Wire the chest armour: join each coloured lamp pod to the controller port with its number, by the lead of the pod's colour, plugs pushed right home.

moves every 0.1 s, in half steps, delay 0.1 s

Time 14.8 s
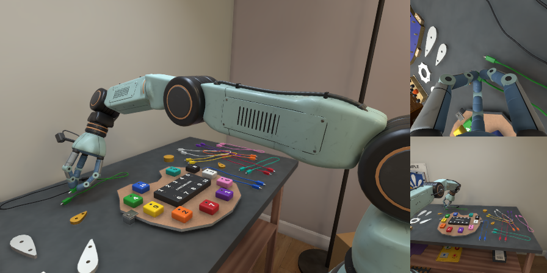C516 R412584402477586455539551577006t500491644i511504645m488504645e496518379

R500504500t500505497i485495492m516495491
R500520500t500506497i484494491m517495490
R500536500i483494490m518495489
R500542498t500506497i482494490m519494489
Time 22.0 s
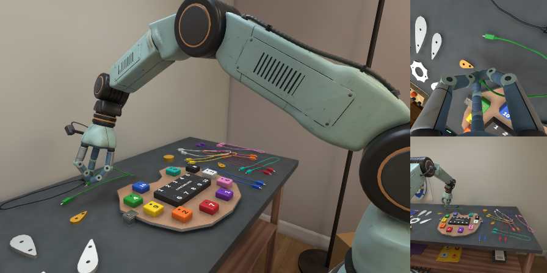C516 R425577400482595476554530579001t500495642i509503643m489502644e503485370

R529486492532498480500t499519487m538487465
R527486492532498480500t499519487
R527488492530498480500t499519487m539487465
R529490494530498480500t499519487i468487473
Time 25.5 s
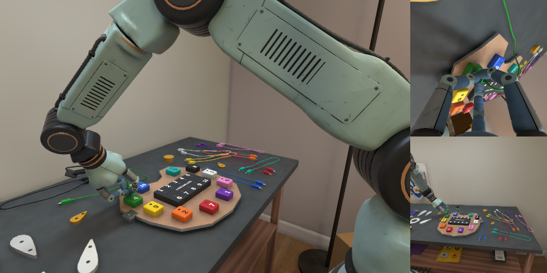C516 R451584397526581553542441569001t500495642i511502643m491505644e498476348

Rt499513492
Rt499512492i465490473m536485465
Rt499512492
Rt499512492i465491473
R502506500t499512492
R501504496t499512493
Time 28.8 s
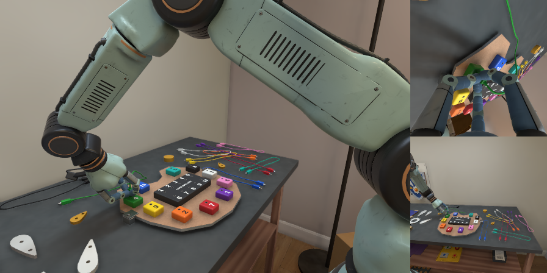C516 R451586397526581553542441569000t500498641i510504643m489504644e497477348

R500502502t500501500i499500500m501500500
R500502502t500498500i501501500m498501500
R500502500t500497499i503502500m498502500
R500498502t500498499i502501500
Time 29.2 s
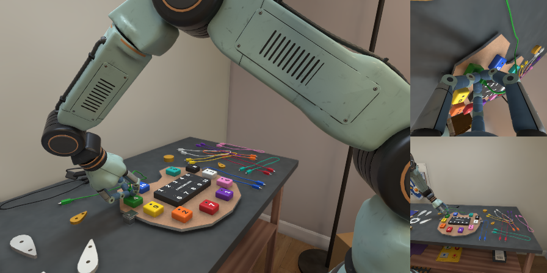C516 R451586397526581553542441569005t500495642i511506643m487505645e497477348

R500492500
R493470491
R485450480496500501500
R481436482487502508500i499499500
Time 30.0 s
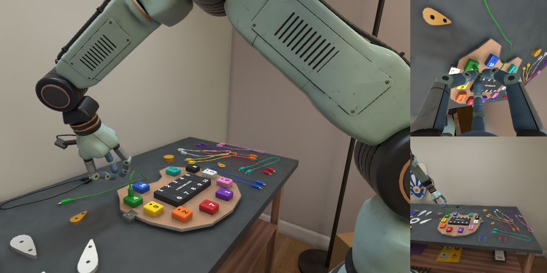C516 R444569394517591537551459576015t500486645i514507645m485507646e504469348

R457488522469506522500t500496501m499502501
R459494522469506524500t500498501i501501501
R461500522469506524500
R463506521469506524500
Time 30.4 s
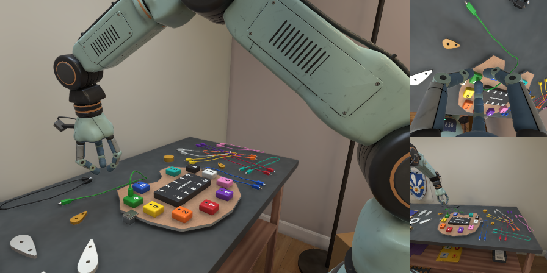C516 R434567398502599515559487580021t500481646i516509646m484509646e505471355

R465512521469506522500
R465514521469506522500
R466520519469504524500
R466526517469504524500
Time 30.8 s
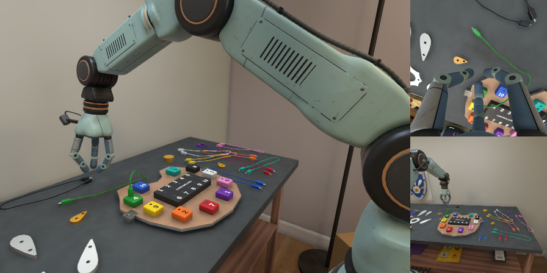C516 R425570402486599492563515576021t500481647i516509647m484509646e504477363

R468528516469506524500
R468532518469506524500
R468534518469506524500
R466540517469506522500
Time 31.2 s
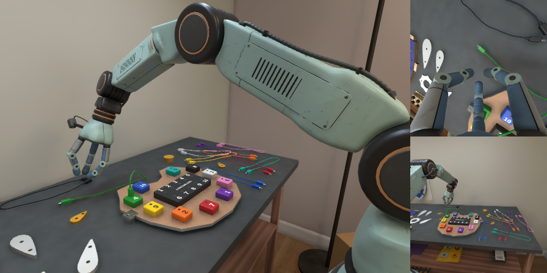C516 R418576405469590471561543567021t500481647i516509647m484509646e503487372

R465542513471506522500
R469544508474506520500
R476540501480504517500
R483532496489502510500
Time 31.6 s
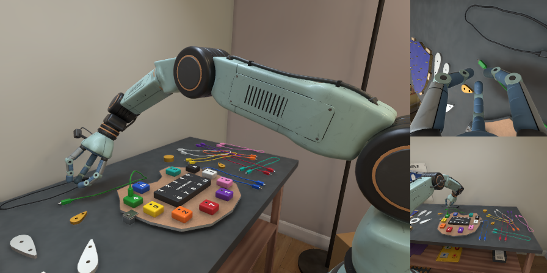C516 R410585407455577456555563554021t500481647i516510647m484509646e501504381

R489522493
R495514493
hold
hold
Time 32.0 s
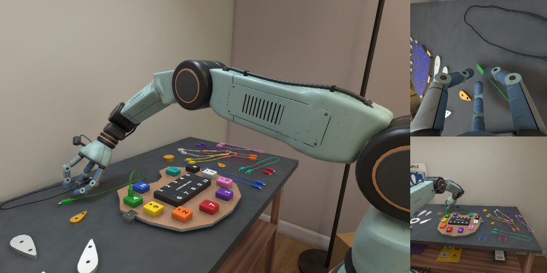C516 R408589406452575454554566552021t500481647i516510647m484509646e500510382

hold
hold
R489510491500508500500
R479522483500514500500
R484528484500510500500
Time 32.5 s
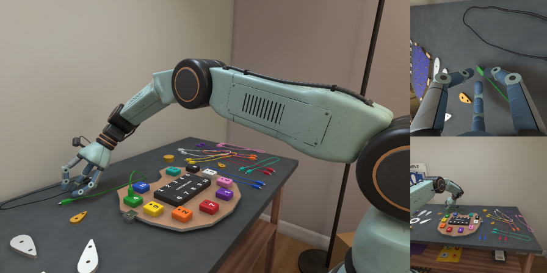C516 R406591404450575456557566549021t500481647i516510647m484509646e499509381

R491526493500504500500
R496518499
hold
R500502498
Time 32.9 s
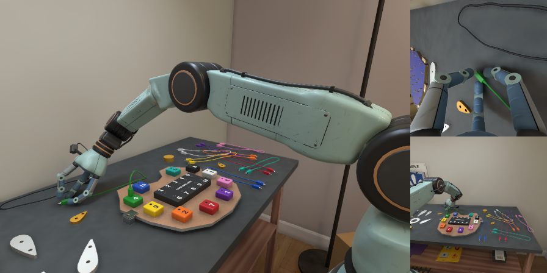C516 R405595403449575457557566548021t500481647i516509647m484509646e498511380

hold
R500502500
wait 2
R500504500t500505500i496498500m504498500
R500506500
R500508500t500505500i496498500m504498500
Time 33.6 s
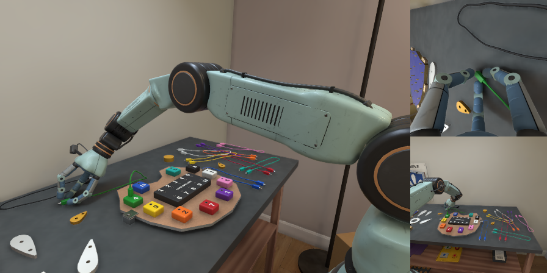C516 R405595403449575457557566548014t500485647i514507646m486507646e498512380

R500508500t500505500i496499500m504499500
R500508498t500501500i499501500m501501500
R498510498t500506496i491497495m509497495
Rt500513492i482492489m518492489
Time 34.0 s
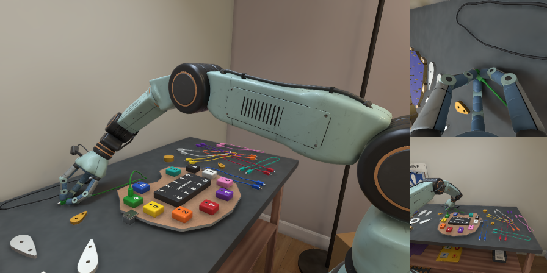C516 R405596403449575457557567548008t500489646i512503645m488503645e498512380

R500504498t500519488i475489482m525489482
R500492498t500523484i470486475m531486475
R500478500t500524483i468486473m532486473
R500458500t500521485
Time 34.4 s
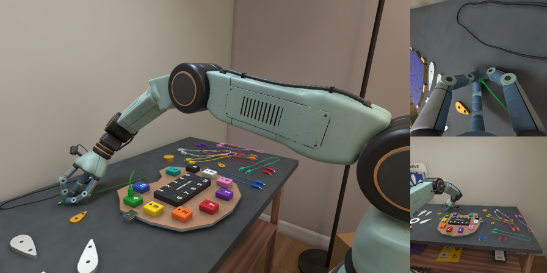C516 R405595403449575457557566548002t500493643i510502644m490502644e498512380

R500446500i467486473m532486473
R500450500
R500466500m533486473
R500482500
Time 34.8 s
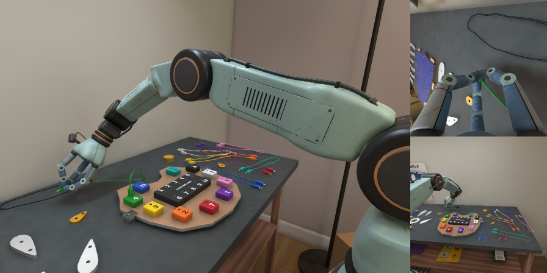C516 R405584403449575457557566548002t500494643i510502644m490502644e499505379

Rt500520486m533487473
hold
Ri467487473
R502496502502500500500
R517484504508498499500t500519487
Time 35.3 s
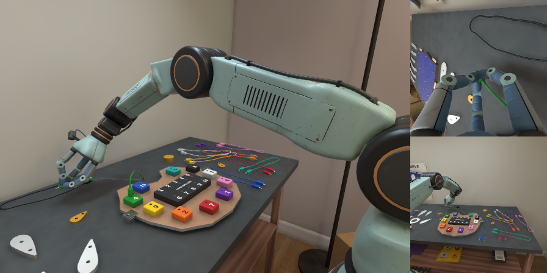C516 R405584403449575457557566548002t500494643i510502644m490502644e499504379

R533468506518496500500m533488473
R545458508526494498500
R550454509532490498500
R550458509534488497500
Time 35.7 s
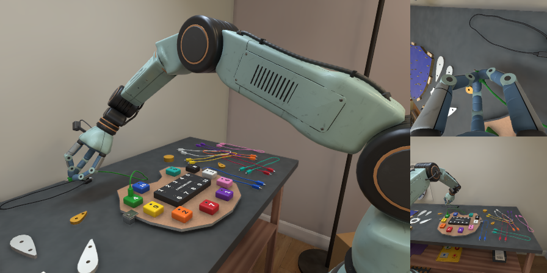C516 R414575405451582469555556562002t500494643i510502644m490502644e505487375

R548464510534486497500i467488473
R548470510534484497500
R548476510534484497500i466488472
R548482510534484497500
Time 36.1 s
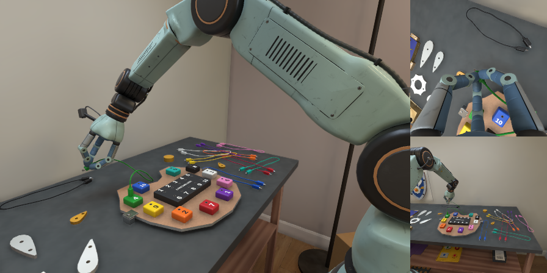C516 R424569408455588485547538580002t500494643i510502644m490502644e512472369

R546486510532482496500t500518488m534488472
R546490510532482496500
R546494510532482496500
R545494508531480494500
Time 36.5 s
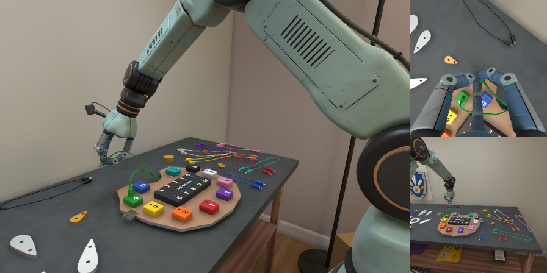C516 R433567410457590499538519591002t500494643i510502644m490502644e517465365

R544496508529480494500t500517488
R544496510529480494500t500517489m534489472
R546498510529480494500
R546498510529478494500
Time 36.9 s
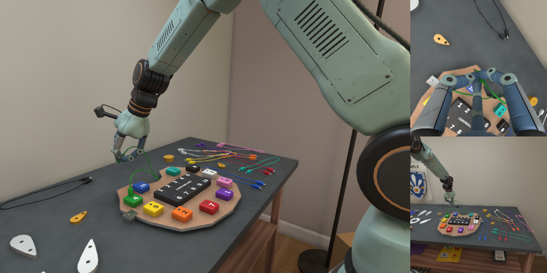C516 R443566412460591513523496597002t500494643i510502644m490502644e522458360

R544498510527478492500
R544500510527478492500t500516489i466489473m534489473
R546500510527478492500m533489473
R548500510527478492500t500516490
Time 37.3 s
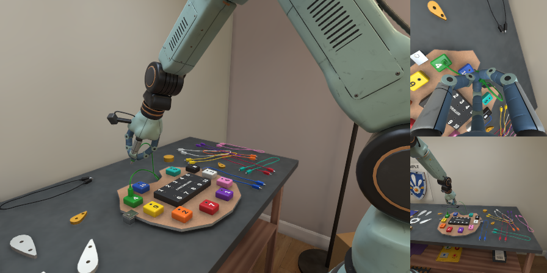C516 R453565415461588525506475597002t500494643i510502644m490502644e527454357

R548500510527478492500t500515490
R550502511527476490500
R550502513527476490500m533490473
R554504513525478491500
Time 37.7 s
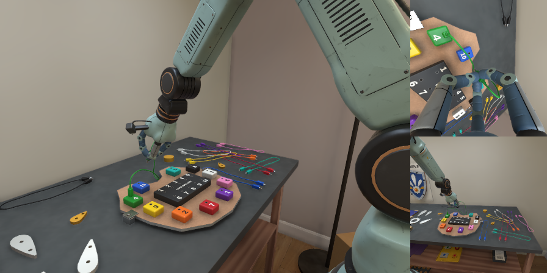C516 R465565417460584537484454587002t500494644i510502644m490502644e533449354

R558506514525478491500
R561508516525476489500t500515491m534490473
R567510519527476488500
R575518520524476487500t500514491
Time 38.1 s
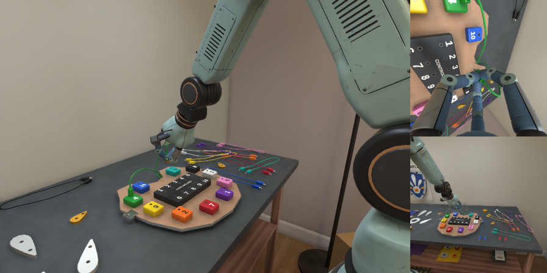C516 R478567421459579545466440573002t500494644i510502644m490502644e537447353

R575530520522478485500i467490475m533490475
R553544515514482486500m532491475
R527552508507486489500t500513491i468491475
R510544503501492492500t500513492m532491476
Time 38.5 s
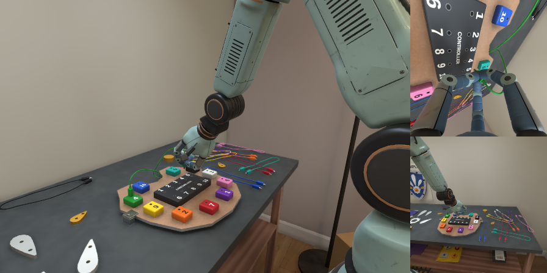C516 R489574423459578548452437561002t500493644i510503644m490503644e538448356

R502528502499498494500
R500512500i467490474m533491474
Rm532491475
Rt500512492i468491475
